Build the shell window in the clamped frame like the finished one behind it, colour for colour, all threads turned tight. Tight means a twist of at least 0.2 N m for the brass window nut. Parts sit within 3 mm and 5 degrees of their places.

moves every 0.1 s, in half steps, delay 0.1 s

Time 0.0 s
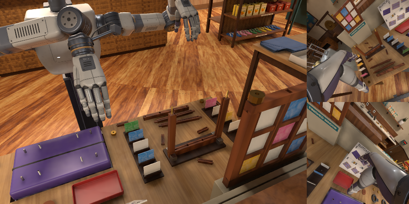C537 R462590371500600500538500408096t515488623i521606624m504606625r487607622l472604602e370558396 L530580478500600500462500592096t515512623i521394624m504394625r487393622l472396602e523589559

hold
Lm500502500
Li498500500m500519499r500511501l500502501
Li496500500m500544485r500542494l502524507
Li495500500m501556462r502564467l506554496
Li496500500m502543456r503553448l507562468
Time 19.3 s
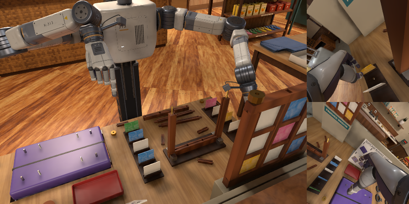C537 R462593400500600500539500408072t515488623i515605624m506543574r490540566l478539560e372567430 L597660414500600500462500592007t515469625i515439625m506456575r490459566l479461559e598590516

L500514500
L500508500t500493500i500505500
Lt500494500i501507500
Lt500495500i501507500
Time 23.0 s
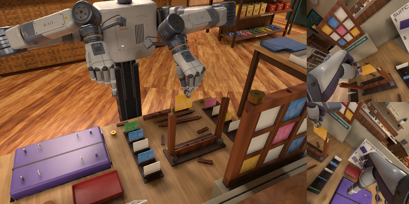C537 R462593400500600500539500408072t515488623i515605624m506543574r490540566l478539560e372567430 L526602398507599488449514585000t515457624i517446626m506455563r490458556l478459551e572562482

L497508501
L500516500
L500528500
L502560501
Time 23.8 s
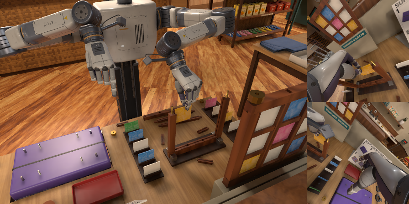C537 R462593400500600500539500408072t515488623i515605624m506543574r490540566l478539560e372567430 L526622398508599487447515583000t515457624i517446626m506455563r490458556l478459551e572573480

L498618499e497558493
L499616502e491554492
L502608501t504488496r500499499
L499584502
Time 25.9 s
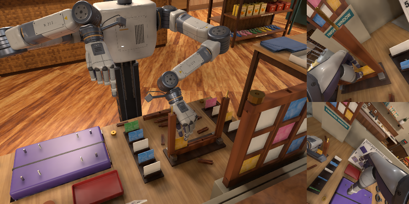C537 R462593400500600500539500408072t515488623i515605624m506543574r490540566l478539560e372567430 L526651398508599487447515583009t515470624i515436626m506457570r490460562l478461556e570587479

L459468552500508507500i500498500m500500502r500500502e518482513
L431488580500510512500m500500502r500500502l501500502e514494511
L414498584500512512500m500500502r500500502e500504500
L403502579500512512500m500500502r500500502e489510491
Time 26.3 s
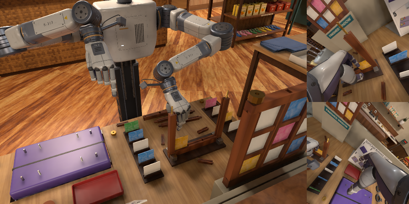C537 R462593400500600500539500408072t515488623i515605624m506543574r490540566l478539560e372567430 L512647413500599486451512587012t515472624i515434626m506457572r490460565l479461559e573585480

L400504573502512513500m500500502l500500501e477516484
L399506570503510514500e470520480
L398512572503510514500e459526475
L398516572502512513500e457528474
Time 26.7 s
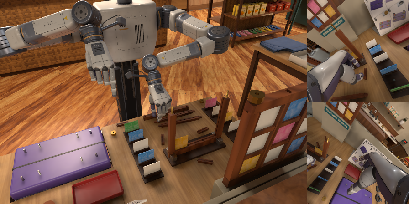C537 R462593400500600500539500408072t515488623i515605624m506543574r490540566l478539560e372567430 L495648425491599487456508590012t515472624i515434626m507457574r490460566l478461559e567589477

L400522568502512513500e450534474
L401532564502512513500e443542475
L402542558502512513500e439548477
L404558550503512511500e439556482
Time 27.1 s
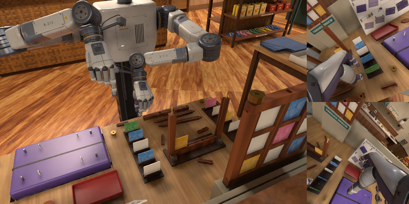C537 R462593400500600500539500408072t515488623i515605624m506543574r490540566l478539560e372567430 L475654437482598489463504593012t515472624i515434626m507457574r490460566l478461559e557597472

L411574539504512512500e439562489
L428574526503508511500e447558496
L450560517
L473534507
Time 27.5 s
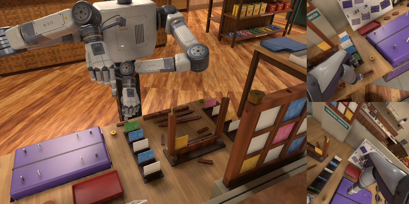C537 R462593400500600500539500408072t515488623i515605624m506543574r490540566l478539560e372567430 L460667443476597492468500595012t515472624i515434626m507457574r490460566l478461559e546607470

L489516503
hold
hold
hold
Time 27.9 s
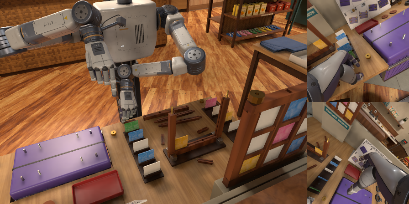C537 R462593400500600500539500408072t515488623i515605624m506543574r490540566l478539560e372567430 L459669444476597492468500595012t515472624i515434626m507457574r490460566l478461559e545609470

hold
L521498508505502489500
L541498518507502476500
L554500523510502468500e505470491
L551500524510502468500
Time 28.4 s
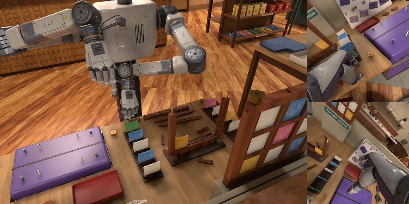C537 R462593400500600500539500408072t515488623i515605624m506543574r490540566l478539560e372567430 L464669446485599495469500595012t515472624i515434626m507457574r490460566l478461559e546606470

L541500518508502475500
L527500514506502483500
L515500507
hold
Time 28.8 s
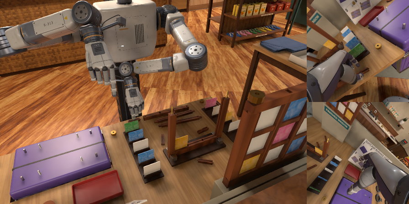C537 R462593400500600500539500408072t515488623i515605624m506543574r490540566l478539560e372567430 L472669449500600500470500595012t515472624i515434626m507457574r490460566l478461559e546603469

hold
hold
L500520500
L500536500
